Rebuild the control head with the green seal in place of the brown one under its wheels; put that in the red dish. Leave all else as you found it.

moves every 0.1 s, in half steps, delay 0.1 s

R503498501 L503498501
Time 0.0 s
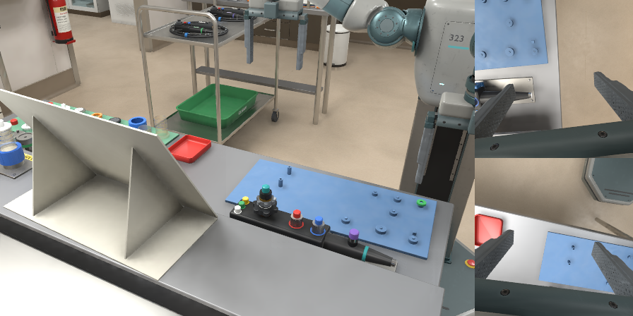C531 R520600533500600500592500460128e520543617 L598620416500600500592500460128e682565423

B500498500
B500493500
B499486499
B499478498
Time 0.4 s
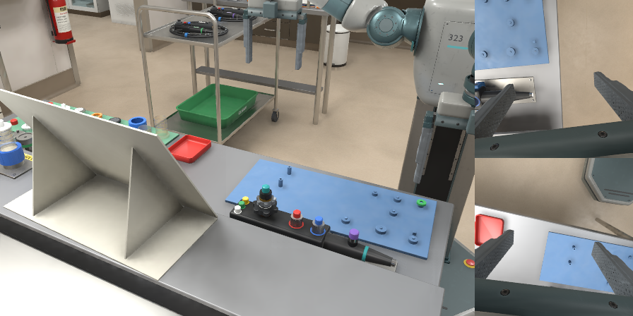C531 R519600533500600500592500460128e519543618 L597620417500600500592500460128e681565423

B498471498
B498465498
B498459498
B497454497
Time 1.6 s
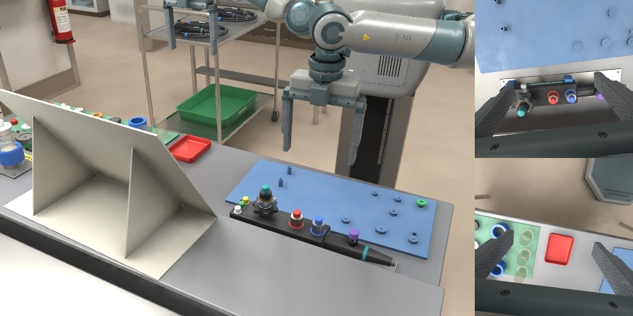C531 R460600568500600500591500458128e465543651 L534620449500600500591500458128e622565452

B497437496
B497439496
B497442496
B496445496
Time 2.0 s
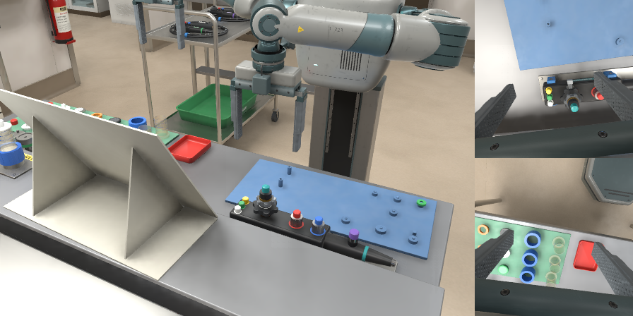C531 R435600583500600500590500457128e441543666 L508620463500600500590500456128e596565465

B497449496
B497454497
B498460497
B498466498
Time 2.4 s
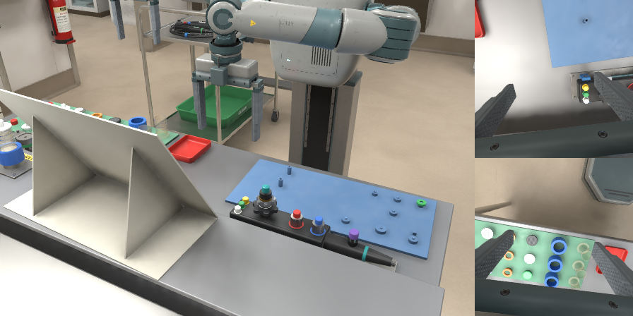C531 R416600595500600500590500456128e422543678 L488620475500600500590500455128e575565476

B498473499
B499480499
B499486499
hold
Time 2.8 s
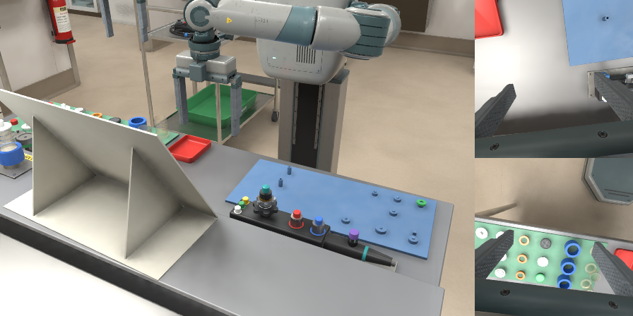C531 R406600602500600500589500455128e412542685 L478620481500600500589500455128e563565482

hold
hold
hold
hold
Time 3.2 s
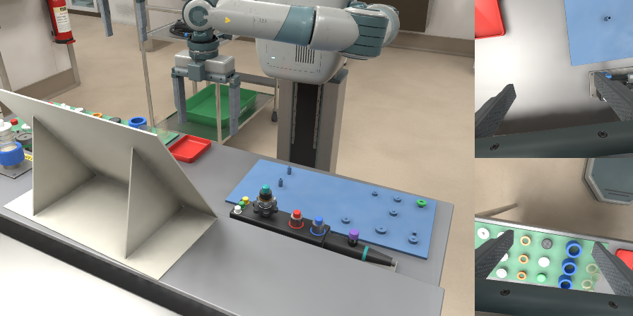C531 R406600602500600500589500455128e410543686 L478620481500600500589500455128e562565483

hold
hold
hold
hold
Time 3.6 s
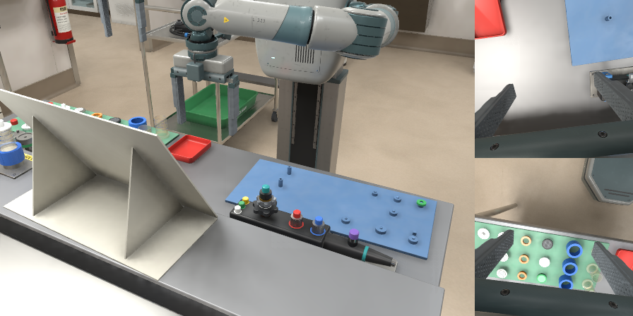C531 R406600602500600500589500455128e410543686 L477620481500600500589500455128e561565483

L519496482500500500460
L534494461500500500460
L555490432500500500460
L573488410500502500460
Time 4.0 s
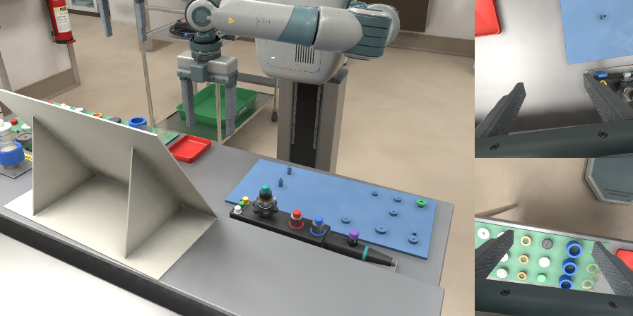C531 R406600602500600500589500455128e410543686 L481619475500600500589500455086e565565481

L583486398500502500460
L588486394500500500472e563496485
L588486394498500501500
L588488394
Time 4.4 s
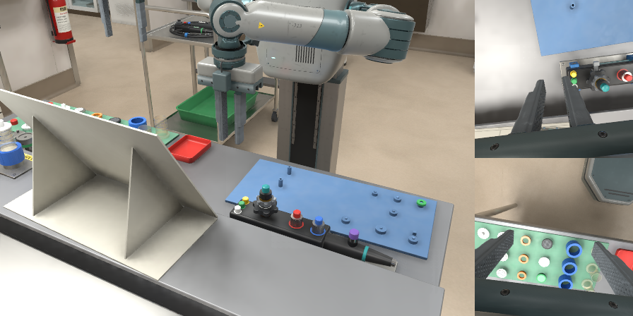C531 R406600602500600500589500455128e410543686 L495617457500600500589500454028e577565478

L584500395498502501500
L579512403
L557530431
L534540461
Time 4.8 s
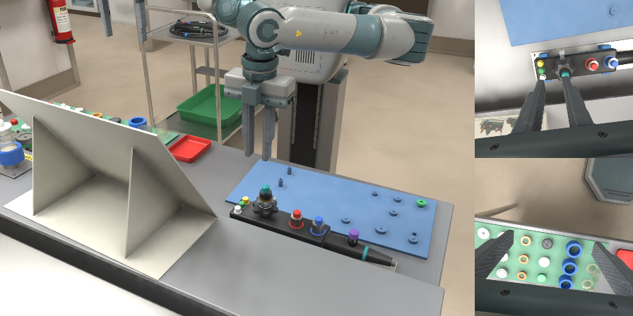C531 R406600602500600500589500455128e410543686 L507618442500600500589500454028e583566476

L514532486
hold
hold
hold
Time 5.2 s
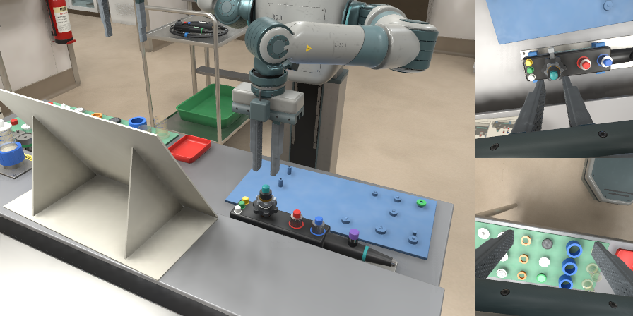C531 R406600602500600500589500455128e410543686 L509623438500600500589500454028e585570475

hold
hold
hold
L505498502
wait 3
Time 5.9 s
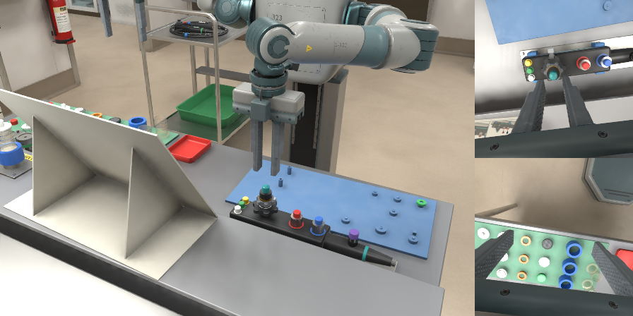C531 R406600602500600500589500455128e410543686 L510623439500600500589500454028e586570475

L503520503
L503540503500502500500e501518497
L503552503
L503548503
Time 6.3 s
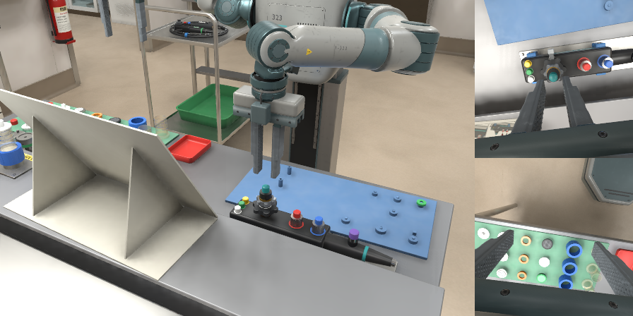C531 R406600602500600500589500455128e410543686 L510628439500600500588500453028e587572475

L503542503
L503536503
L503522501
hold
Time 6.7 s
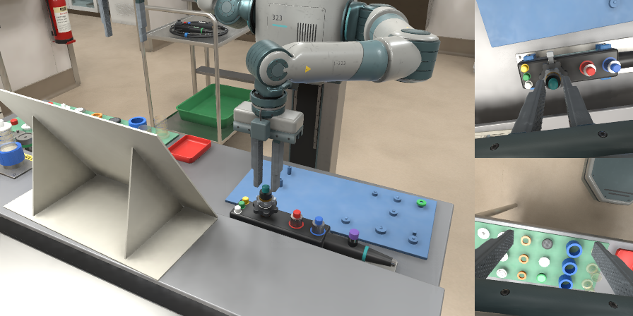C531 R406600602500600500589500455128e410543686 L510634439500600500588500453028e587575474

L503502501
hold
hold
L503498501500500500472
hold
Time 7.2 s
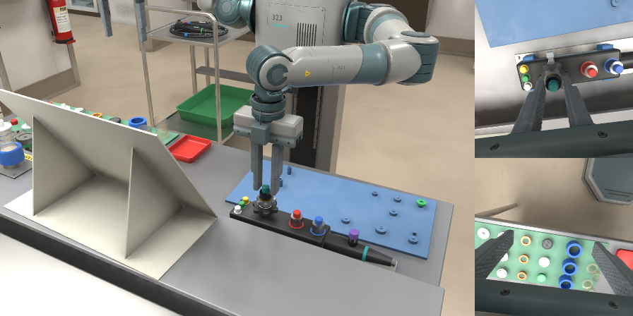C531 R406600602500600500589500455128e410543686 L510636439500600500588500453028e587576474

hold
hold
L504494500
L504486500
L504470500
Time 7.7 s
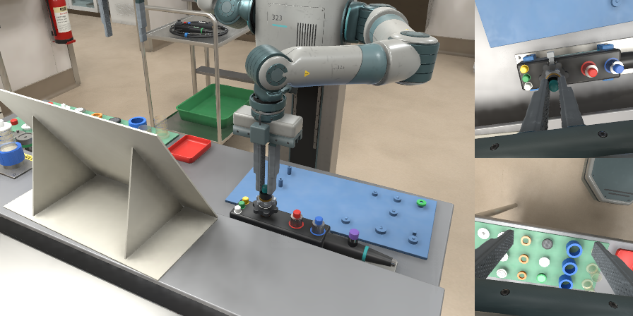C531 R406600602500600500589500455128e410543686 L510636439500600500588500453015e587576474

L504448500
L509442512
L516446526
L530466551e542480499
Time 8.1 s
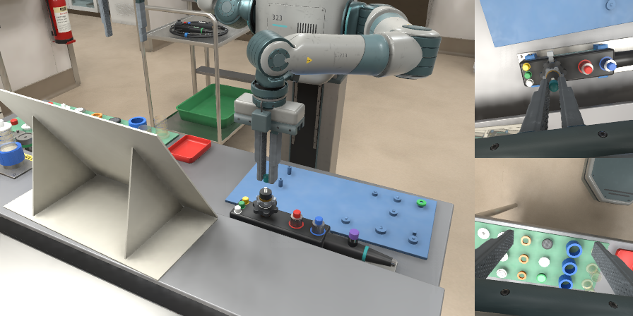C531 R406600602500600500589500455128e410543686 L510628440500600500588500453015e587573475

R503498501 L547492578e567494496
L561512599e584506496
L568524611e589514498
L568526617504500500500e586514501
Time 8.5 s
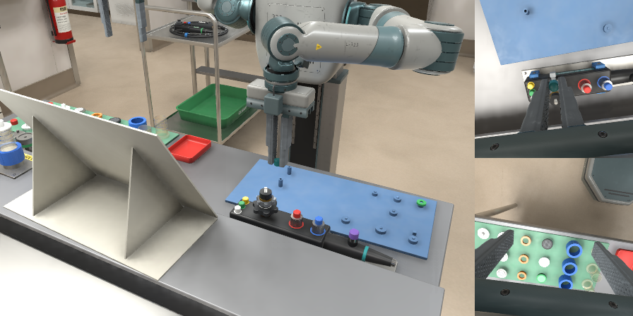C531 R406600602500600500589500455128e410543686 L520627455500600498588499453015e602571474

L568528617
L568532615
L567538614
L562552607
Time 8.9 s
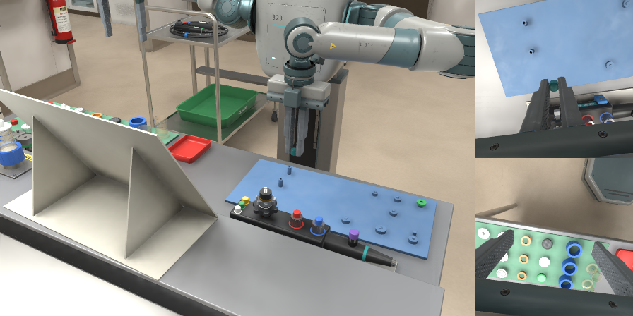C531 R406600602500600500589500455128e410543686 L531633474500600499588500453015e616574475

L555574593
L544596571
L528614545
L516614526e511558502
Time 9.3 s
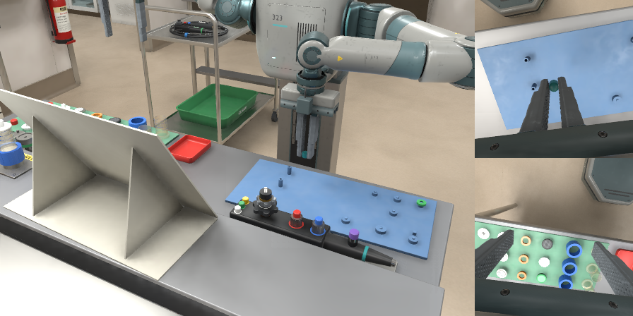C531 R406600602500600500589500455128e410543686 L539648487500600500588500453015e623583475

L509600512
L504574505
L503550503
L503530501498500501513
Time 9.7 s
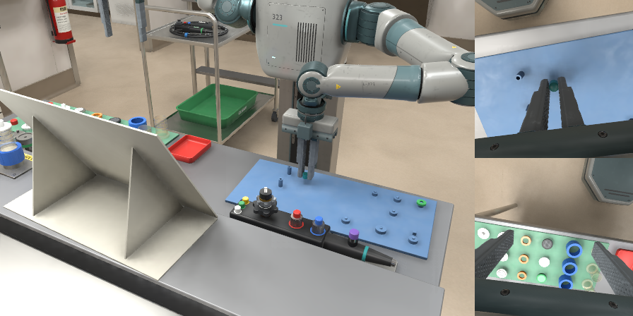C531 R406600602500600500589500455128e410543686 L539662489500600501588500453015e623589475

hold
hold
L501500502
hold
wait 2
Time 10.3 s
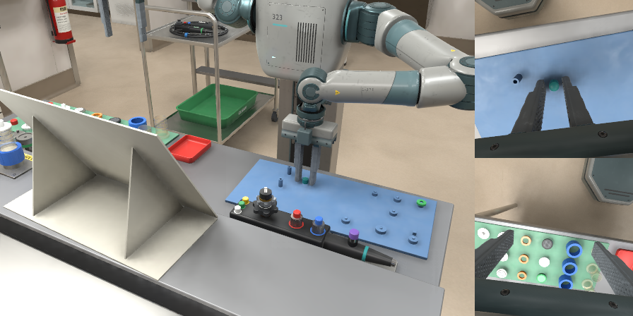C531 R406600602500600500589500455128e410543686 L539665489500600500588500453028e623591475

L503478501501508502500
L503456501501518502500
L502426499500530500500
L501406497500538500500
L497398493500544500500
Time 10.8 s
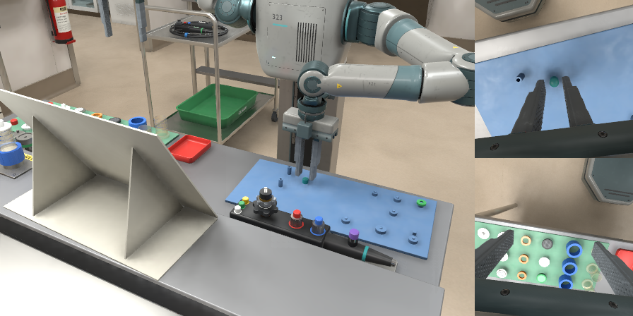C531 R406600602500600500589500455128e410543686 L539659489499600500584501445028e624588476

L491402482500546500500
L484414470500546500500
L477426455500546500510
L469440441500546500500e464466497
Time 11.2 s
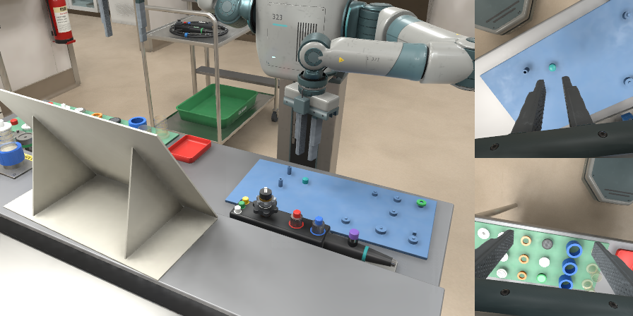C531 R406600602500600500589500455128e410543686 L538642486499600500566501425028e622579475

L460452430500546500500
L453464417499546498500
L448472409498546501500
L446478403498546501500
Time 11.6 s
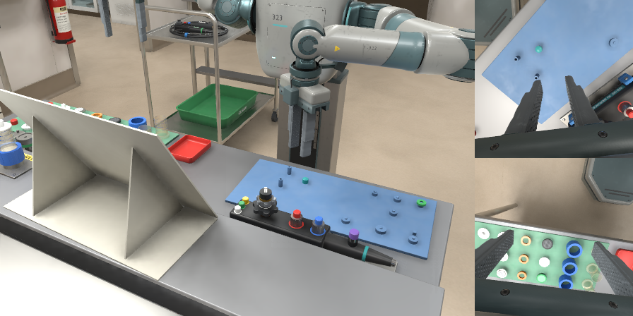C531 R406600602500600500589500455128e410543686 L531633474500600501543501410038e615575475

L446480403498546501500
L446480403498546501500
L446480403496546501500e421488500
L448482402496546501500
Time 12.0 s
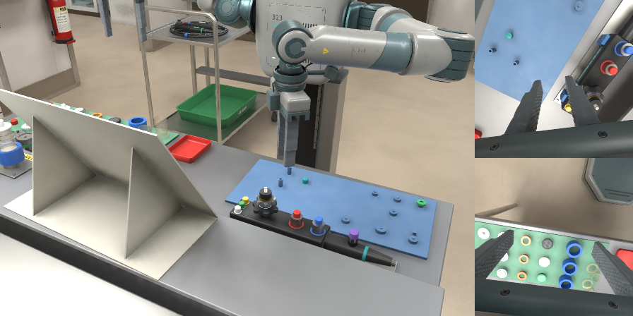C531 R406600602500600500589500455128e410543686 L521629458500600502517502401038e603574474

L450488408496546501500
L461512427496544501500
L475536452496540501500
L488550475496530501500
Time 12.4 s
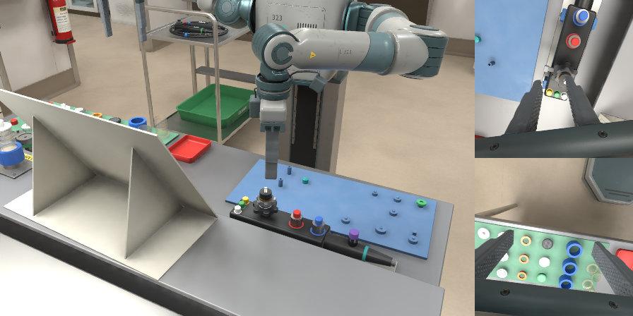C531 R406600602500600500589500455128e410543686 L512628442500600502489502401038e589573474

L498550488498520501500
L501546497
L503538501498504501500
L503524501498502501500
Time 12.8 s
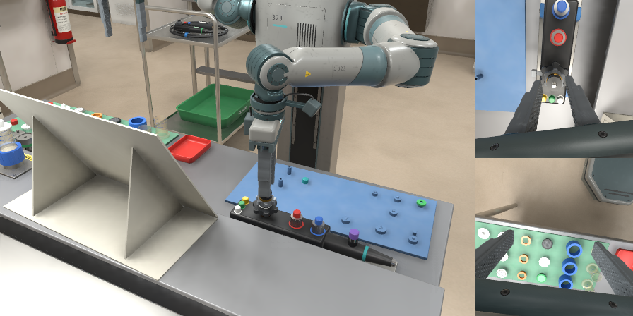C531 R406600602500600500589500455128e410543686 L510636439500600501475501403038e587578474

hold
hold
hold
L503498501500500500462
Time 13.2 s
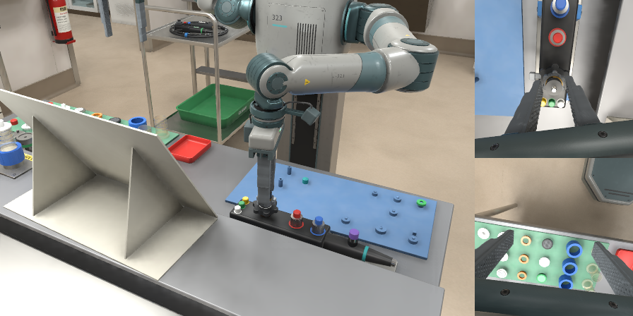C531 R406600602500600500589500455128e410543686 L510640439500600500474500403038e587580474

hold
hold
hold
L503498501500492500500
L503498501500456500500e496494501
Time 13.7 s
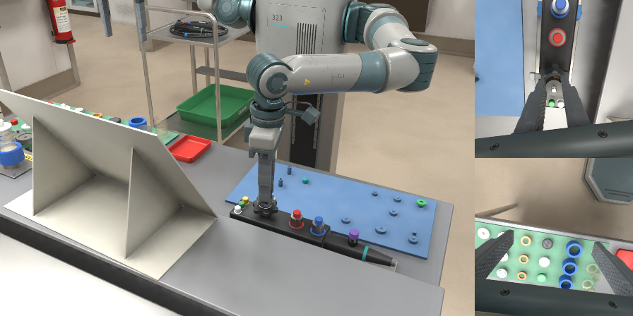C531 R406600602500600500589500455128e410543686 L510640439500600500474500403024e587580474

L503498501500416500500
L503498501500386500500
L503498501500374500500
L503498501500370500500e494496500
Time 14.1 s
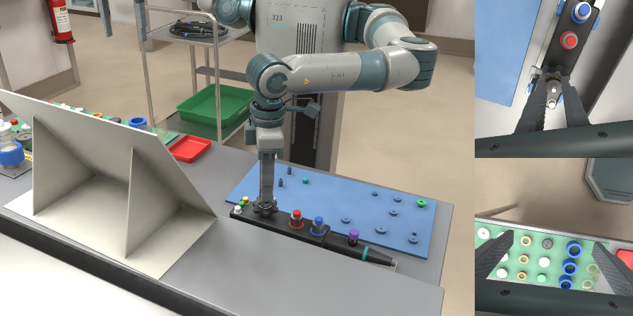C531 R406600602500600500589500455128e410543686 L510640439500600500513500401024e587579474

L503498501500370500500
L503498501500370500500
L503498501500370500500
L503498501500370500500e496494501
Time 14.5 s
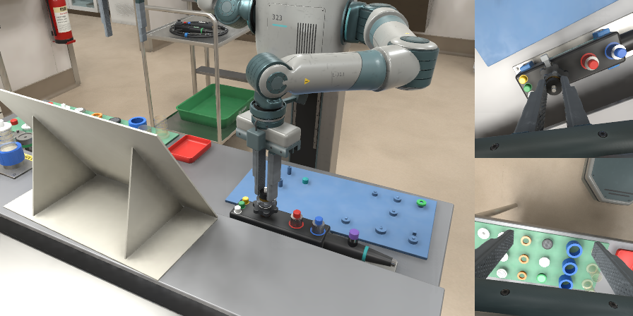C531 R406600602500600500589500455128e410543686 L510639439500600500579500438023e587579474

L504498500500370500500
L504498500500370500500
L504498500500370500500
L504498500500370500500
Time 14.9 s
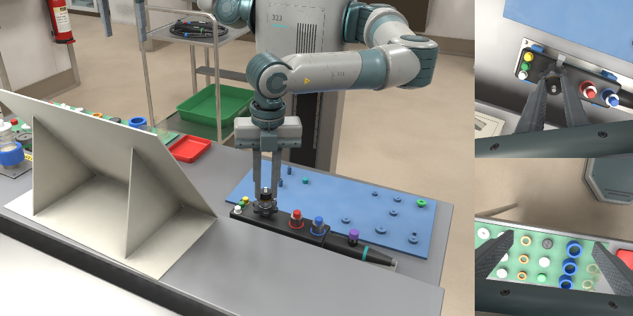C531 R406600602500600500589500455128e410543686 L510639439500600500599500511023e588578474

L504498500500370500500e494494500
L504498500500370500500
L504498500500370500500
L504498500500370500500
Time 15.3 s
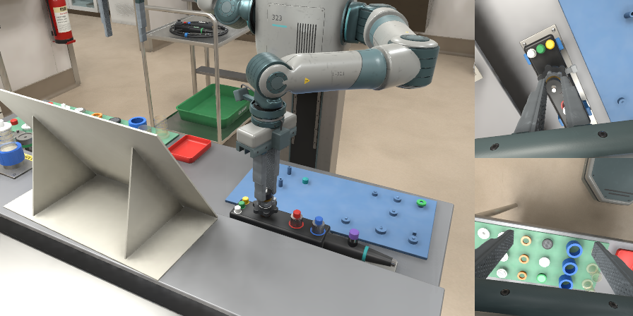C531 R406600602500600500589500455128e410543686 L510639439500600500563500578023e588577474

L504498500500378500500e494498500
L504498500500414500500
hold
L504498500500484500500
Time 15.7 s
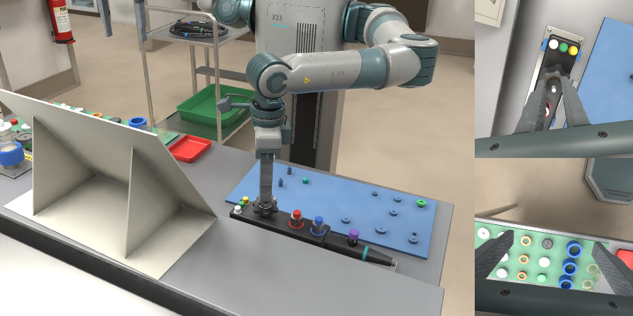C531 R406600602500600500589500455128e410543686 L510639439500600500498500600023e588577474

hold
hold
hold
L505498502499502498512
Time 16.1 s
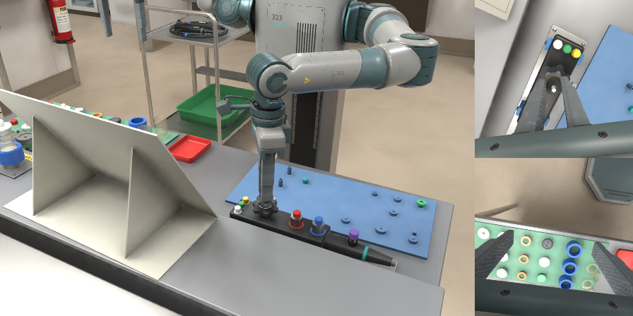C531 R406600602500600500589500455128e410543686 L510639439500600500491500600023e588577474

hold
hold
L503498501
L503498501500524500500
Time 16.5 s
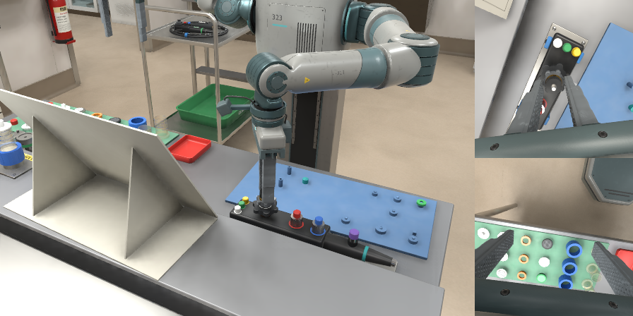C531 R406600602500600500589500455128e410543686 L510639439500600500491500600035e588577474

L503498501501568502500
L503498501501608502500
L503498501500630500500e496500501
L503498501500636500500
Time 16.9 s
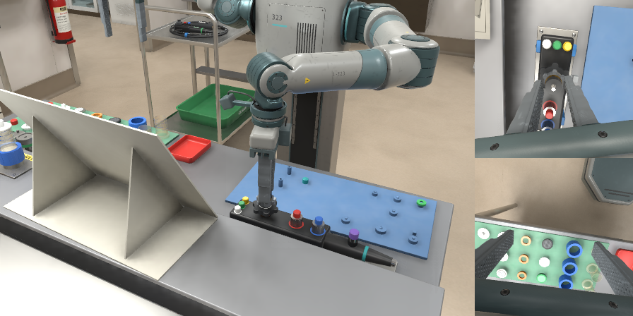C531 R406600602500600500589500455128e410543686 L510639439500600500542500591035e588578474

L503498501500638500500
L503498501500638500500
L503498501500640500500e496502501
L503498501500640500500
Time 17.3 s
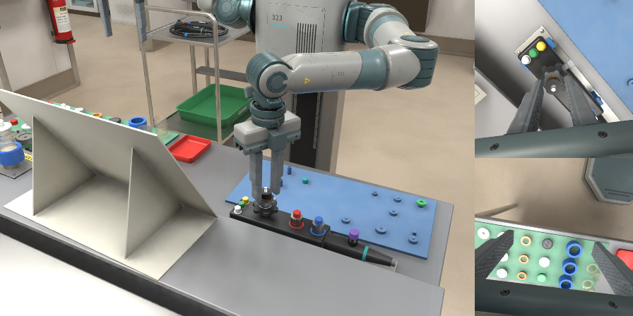C531 R406600602500600500589500455128e410543686 L510639439500600500592500540035e588578474

L503498501500638500500
L503498501500638500500
L503500501500638500500e496502501
L503500501500638500500
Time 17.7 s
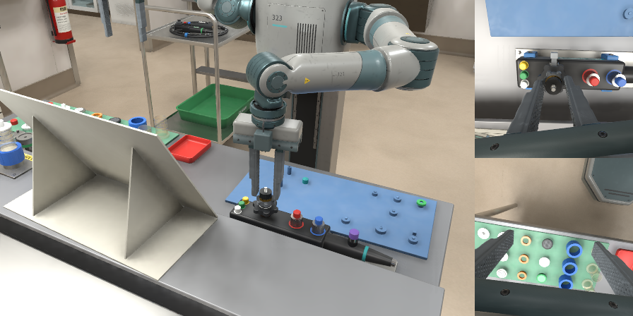C531 R406600602500600500589500455128e410543686 L510639439500600500591500459035e587579474

L503498501500638500500
L503498501500638500500
L503498501500640500500e496500501
L503498501500640500500
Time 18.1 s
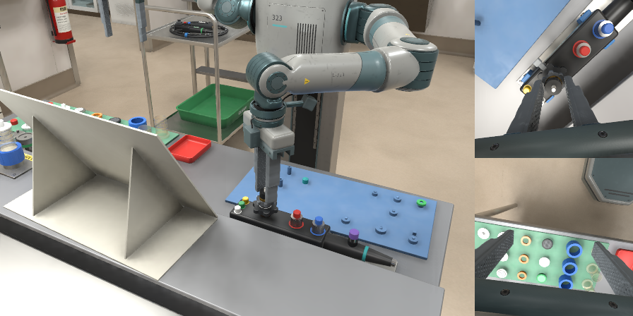C531 R406600602500600500589500455128e410543686 L510639439500600500532500405035e587579474

L503498501500638500500
L503498503500638500500
L503498501500638500500e496502501
L503498501501638502500
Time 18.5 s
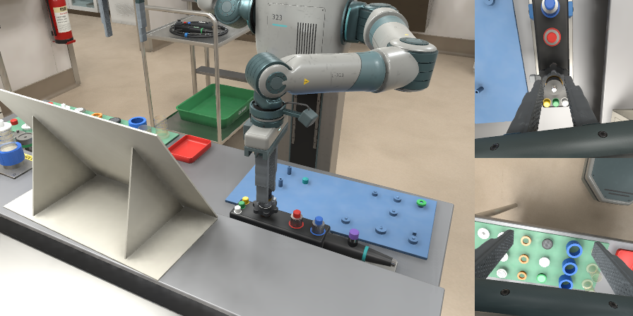C531 R406600602500600500589500455128e410543686 L510639439501600501443501418035e587579474

L503498501501638502500
L503498501501638502500e501500502
L504498500498640501500
L504498500498640501500
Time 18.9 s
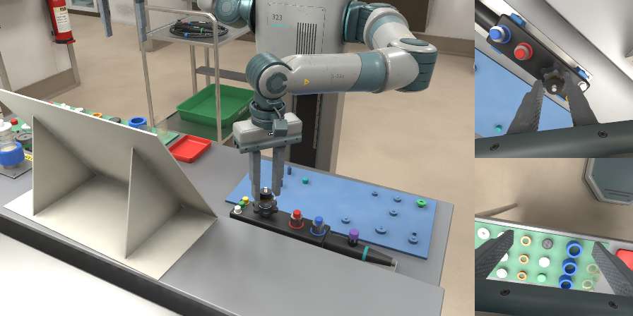C531 R406600602500600500589500455128e410543686 L510639439500600501403500476035e587580474

L503498501500638500500
L503498501500638500500e496502501
L503498501500638500500
L503498501501614502500
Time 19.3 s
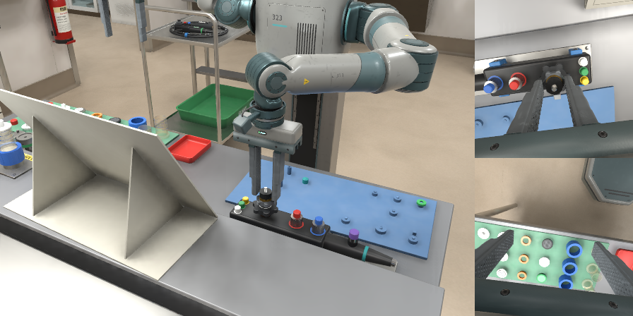C531 R406600602500600500589500455128e410543686 L510639439501600500423500564035e587580474

L503498501501570502500
hold
hold
L503498501500502500465
